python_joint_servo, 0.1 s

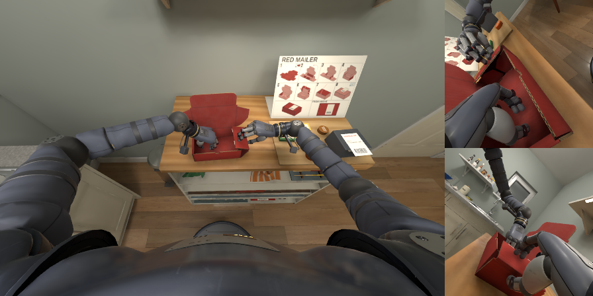R joints 33 33 -40 69 130 -72 -100, 512 -98 951, 2 72 -69, -6 69 72, 40, tips 15 19 125, 24 74 125, 6 74 125, -10 40 66, -21 39 59. L joints 61 37 -85 94 74 -48 -33, 510 75 899, 17 12 -98, -9 99 11, 24, tips 15 -26 125, 23 -64 123, 6 -68 125, -10 -40 66, -22 -39 60. Torso joints 798. Base. Head 0 57. Camera 116 2 1496, 54 0 -84, 0 -100 0
right.servo_j([0.574, 0.571, -0.698, 1.198, 2.274, -1.264, -1.743])
right.gripper.move(0.040)
right.move_thumb(0.015, 0.019, 0.125)
right.move_index(0.024, 0.074, 0.125)
right.move_middle(0.006, 0.074, 0.125)
right.move_ring(-0.010, 0.040, 0.066)
right.move_little(-0.021, 0.039, 0.059)
left.servo_j([1.073, 0.638, -1.490, 1.645, 1.286, -0.836, -0.579])
left.gripper.move(0.024)
left.move_thumb(0.015, -0.026, 0.125)
left.move_index(0.023, -0.064, 0.123)
left.move_middle(0.006, -0.068, 0.125)
left.move_ring(-0.010, -0.040, 0.066)
left.move_little(-0.022, -0.039, 0.060)
torso.move(0.798)
base.move(0.000, 0.000, 0.000)
head.move(-0.002, 0.998)

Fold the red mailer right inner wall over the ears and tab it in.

right.servo_j([0.579, 0.550, -0.704, 1.214, 2.258, -1.237, -1.721])
right.move_index(0.024, 0.074, 0.126)
right.move_middle(0.006, 0.074, 0.126)
left.servo_j([1.059, 0.619, -1.505, 1.619, 1.271, -0.831, -0.579])
left.gripper.move(0.042)
left.move_index(0.028, -0.098, 0.125)
left.move_middle(0.006, -0.067, 0.126)
left.move_little(-0.021, -0.039, 0.060)
torso.move(0.797)
